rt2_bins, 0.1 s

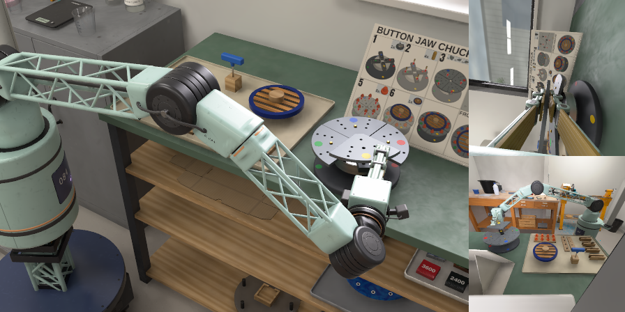R 1038 -177 131, 28 96 -1, 0 -1 -100, 9. Base. Camera 779 -1314 1025, -7 78 -62, 100 6 -4

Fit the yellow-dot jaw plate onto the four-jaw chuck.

0 128 128 124 128 128 128 255 128 128 128
